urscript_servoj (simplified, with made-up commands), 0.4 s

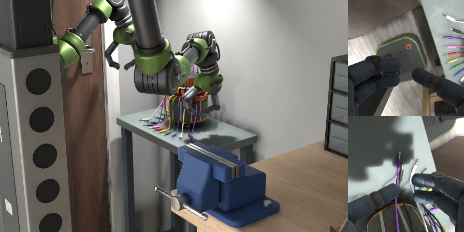R joints -33 15 84 -14 -86 -130, 474 47 79, -34 13 -93, -89 29 36, 14, tips 0 -16 129, 12 15 131, -12 15 130. L joints 16 -15 140 21 -103 145, 334 273 209, -18 8 -98, 86 -47 -19, 13, tips 0 16 130, 12 -14 131, -12 -14 131. Torso joints 665. Base. Camera -619 -1353 672, 55 77 -32, 81 -59 -1
right: servoj([-0.5672, 0.2685, 1.4628, -0.2396, -1.5039, -2.2618])
right: rq_move(226)
right: set_thumb([0.000, -0.016, 0.129])
right: set_index([0.012, 0.015, 0.131])
right: set_middle([-0.012, 0.015, 0.130])
left: servoj([0.2797, -0.2642, 2.4502, 0.3630, -1.8010, 2.5241])
left: rq_move(228)
left: set_thumb([0.000, 0.016, 0.130])
left: set_index([0.012, -0.014, 0.131])
left: set_middle([-0.012, -0.014, 0.131])
set_torso([0.665])
set_base([0.000, 0.000, 0.0000])

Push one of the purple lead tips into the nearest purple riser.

right: servoj([-0.5190, 0.1454, 1.6190, -0.2291, -1.4823, -2.0249])
right: set_thumb([0.000, -0.016, 0.130])
right: set_middle([-0.012, 0.015, 0.131])
left: set_index([0.012, -0.015, 0.131])
left: set_middle([-0.012, -0.015, 0.131])
set_base([0.000, 0.000, 0.0001])
